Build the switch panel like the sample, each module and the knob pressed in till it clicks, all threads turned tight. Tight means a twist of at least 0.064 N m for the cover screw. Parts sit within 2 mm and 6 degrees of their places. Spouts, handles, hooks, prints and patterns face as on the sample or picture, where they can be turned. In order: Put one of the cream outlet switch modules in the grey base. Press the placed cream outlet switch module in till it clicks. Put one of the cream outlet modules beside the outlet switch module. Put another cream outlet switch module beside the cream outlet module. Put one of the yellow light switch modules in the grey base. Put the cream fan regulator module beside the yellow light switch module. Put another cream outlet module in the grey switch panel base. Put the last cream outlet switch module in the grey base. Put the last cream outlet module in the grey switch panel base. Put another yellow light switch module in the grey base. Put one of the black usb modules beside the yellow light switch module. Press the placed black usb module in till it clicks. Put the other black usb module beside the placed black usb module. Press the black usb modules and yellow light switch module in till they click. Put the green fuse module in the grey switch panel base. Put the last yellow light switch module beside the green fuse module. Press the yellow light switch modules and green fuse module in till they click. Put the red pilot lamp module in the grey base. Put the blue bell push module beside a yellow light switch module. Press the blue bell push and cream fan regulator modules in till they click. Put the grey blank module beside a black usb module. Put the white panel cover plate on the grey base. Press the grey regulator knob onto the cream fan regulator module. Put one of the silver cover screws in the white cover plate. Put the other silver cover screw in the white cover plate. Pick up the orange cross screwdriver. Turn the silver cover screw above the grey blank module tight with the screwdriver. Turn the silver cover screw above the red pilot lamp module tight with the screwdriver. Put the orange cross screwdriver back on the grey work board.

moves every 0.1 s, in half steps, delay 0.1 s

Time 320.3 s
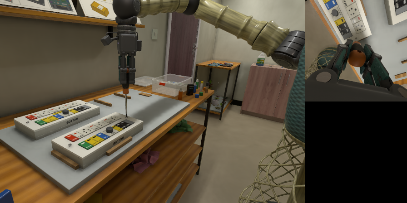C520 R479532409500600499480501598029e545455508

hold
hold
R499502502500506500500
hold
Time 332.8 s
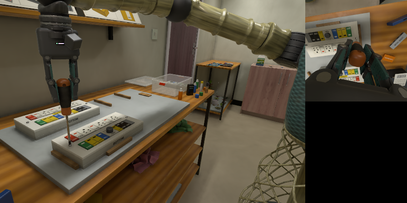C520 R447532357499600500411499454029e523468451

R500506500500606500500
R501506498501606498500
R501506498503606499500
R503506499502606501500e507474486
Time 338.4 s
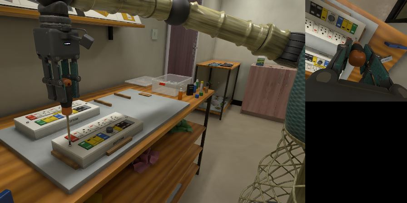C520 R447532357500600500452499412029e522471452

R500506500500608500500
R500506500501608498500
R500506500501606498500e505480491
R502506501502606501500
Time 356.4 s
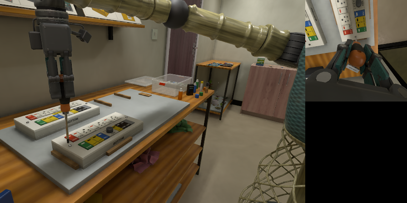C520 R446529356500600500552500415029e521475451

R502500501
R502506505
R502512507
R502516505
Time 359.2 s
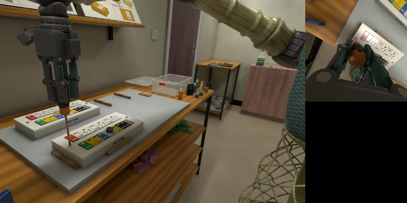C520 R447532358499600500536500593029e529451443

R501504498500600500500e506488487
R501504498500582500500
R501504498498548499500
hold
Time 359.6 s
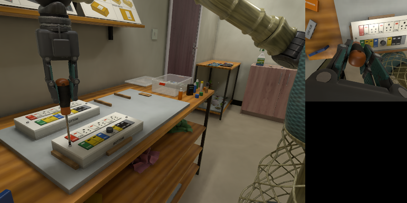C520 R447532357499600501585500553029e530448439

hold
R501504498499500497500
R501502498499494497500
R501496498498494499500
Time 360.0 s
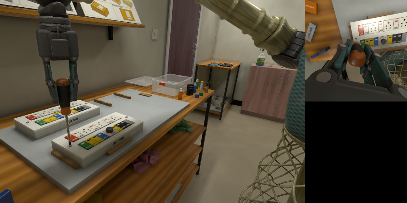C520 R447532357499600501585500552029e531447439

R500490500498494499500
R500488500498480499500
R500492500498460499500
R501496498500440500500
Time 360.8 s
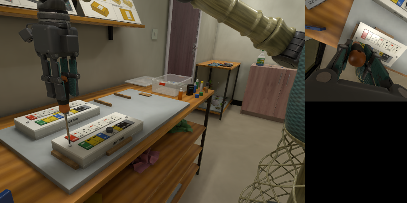C520 R447530357500600500533500594029e529451443

R502498501500452500500
R502494501500474500500
R502488501500490500500
R500480506501494503500
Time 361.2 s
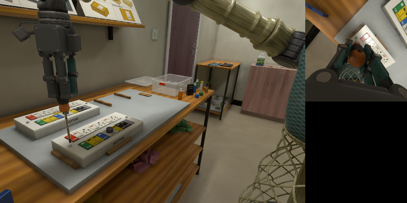C520 R447530357500600500503500600029e528454445

R503476516500490506500
R508474526500480513500
R511476535498472518500
R510484544498470518500
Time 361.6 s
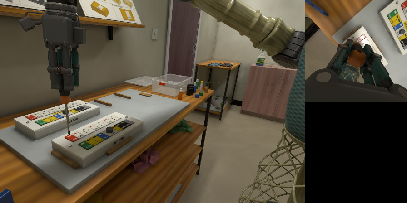C520 R448525362493600500491500600029e530450450

R508490551496470518500
R503496560494468517500
R501500566494468517500
R500504570492470516500
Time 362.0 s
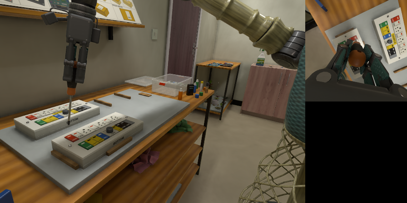C520 R449523374479598493468500595029e534445468

R497512571492470516500
R496520575492470516500
R494526574490470516500
R494534574489468515500
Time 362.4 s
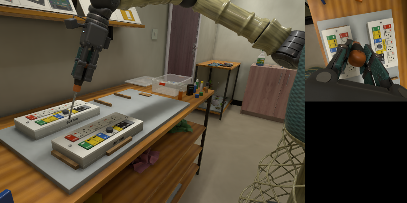C520 R448526390470593481447500585029e539449490

R493542571489468515500
R492548567487470514500
R493552559485470514500
R495556547487472513500
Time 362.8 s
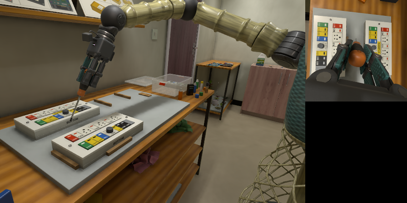C520 R446536405466587465429500570029e544461511

R496554537489476509500
R497538522492484506500
R499522510494490504500
R501510503
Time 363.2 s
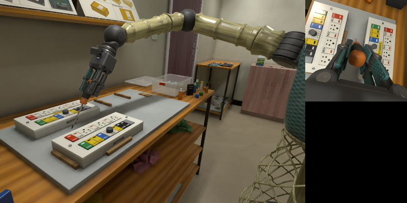C520 R445546412467582453418500558029e547474522

hold
hold
hold
R501504498500500500508
R500510500
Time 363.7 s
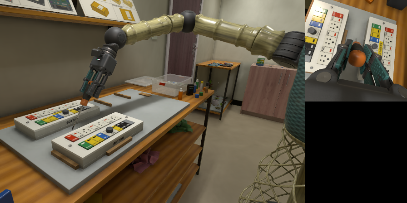C520 R445547412467581452418500557029e547476523

R503512503505500498500
R508510509508500494500
R515520518519500487500
R519532524527500482500
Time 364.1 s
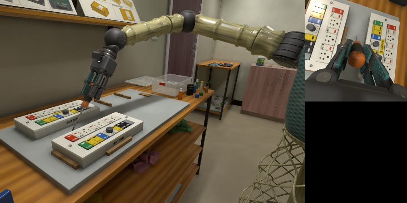C520 R446550414469584455418500557030e547476523

R519540525531500479500
R516544522531500477500
R514544520531500477500
R515544518531500479500
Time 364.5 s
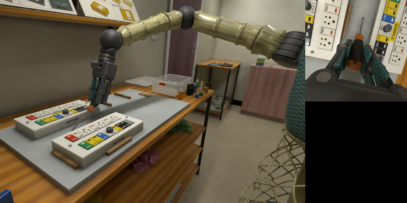C520 R450558420483595474418500557030e544472517

R514546515532500479500
R510546514530500481500
R509546510522500484500
R508544509516500491500
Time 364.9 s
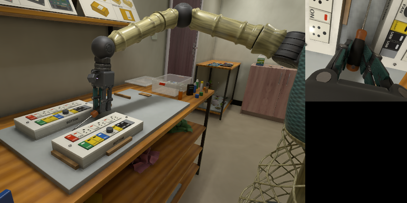C520 R452568423497600495418500557030e537470506

R504536508
R503526503
R504518501
R502512501503500497500
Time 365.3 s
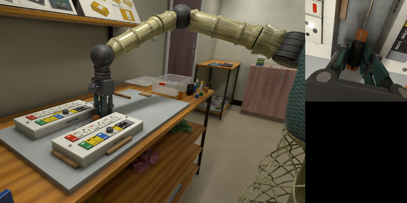C520 R453575424498600498418500557029e535473502

hold
hold
hold
hold
R502500501503500499510
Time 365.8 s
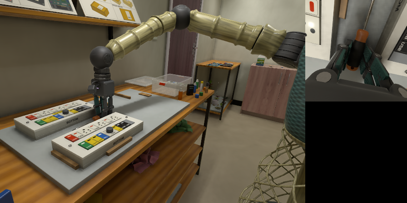C520 R453576424499600499418500557029e534473502

R502500501503500499508
hold
hold
R501496498
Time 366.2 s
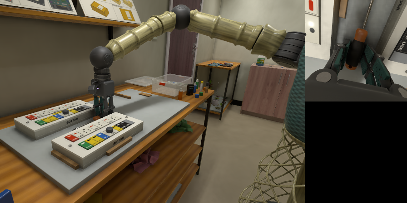C520 R453576424500600500418500557037e534473501

R501486498
R501470498
R501450498
R501434498500500500540
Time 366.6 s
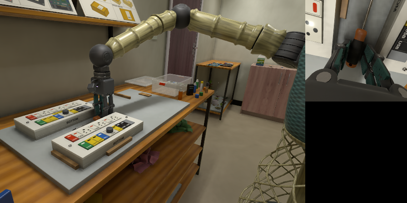C520 R453573424500600500418500557037e535472502

R506420494500500500540
R514414490500500500540
R522418486500500500539
R527428482
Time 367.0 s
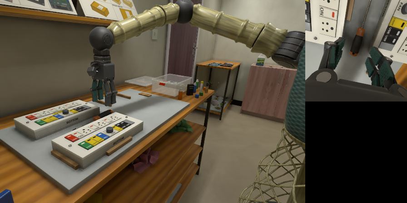C520 R454556423499600500418500557076e538464503

R530444481
R531458479
R531472479
R529482482
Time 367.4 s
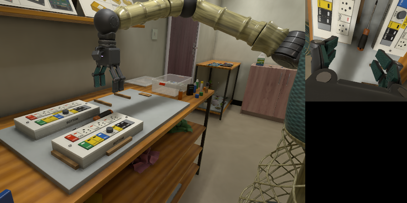C520 R461544419499600500418500557090e541458505

R518492489
hold
hold
hold
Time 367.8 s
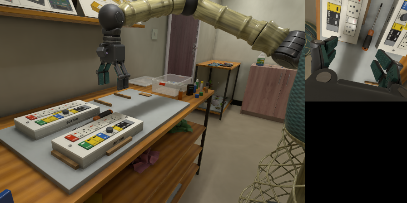C520 R465541417499600500418500557090e542456505

hold
R501498498
hold
hold
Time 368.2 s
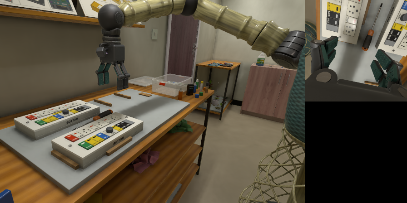C520 R465541417500600500418500557090e542456505

hold
hold
hold
hold
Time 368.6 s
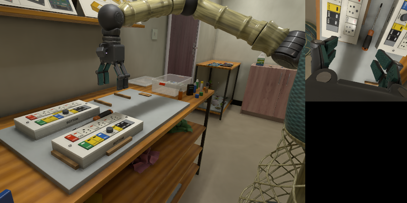C520 R465541417500600500418500557090e542456505

done
